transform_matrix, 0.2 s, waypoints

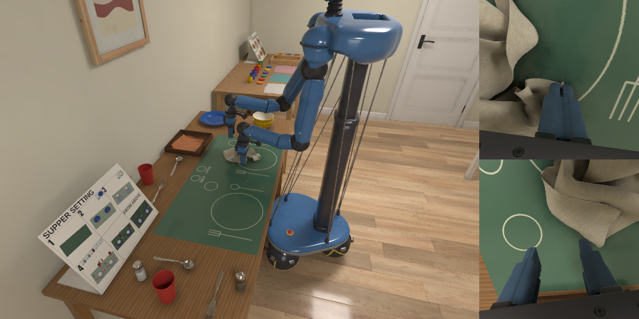R 520 -20 866, 0 0 -100, -9 100 0, 46. L 407 130 774, 1 -1 -100, -1 100 -1, 2. Base. Camera 70 1452 1719, 22 -80 -56, -97 -26 -1
right matrix: -0.996 -0.093 -0.001 0.520 -0.093 0.996 0.001 -0.020 0.001 0.001 -1.000 0.866; gripper: 0.046
left matrix: -1.000 -0.010 0.006 0.407 -0.010 1.000 -0.012 0.130 -0.006 -0.012 -1.000 0.774; gripper: 0.002
base: 0.000 0.000 0.000

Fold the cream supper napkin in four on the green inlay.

right matrix: -0.996 -0.093 -0.001 0.521 -0.093 0.996 0.001 -0.020 0.001 0.001 -1.000 0.865
left matrix: -1.000 -0.001 0.015 0.406 -0.002 0.999 -0.047 0.131 -0.015 -0.047 -0.999 0.775; gripper: 0.000
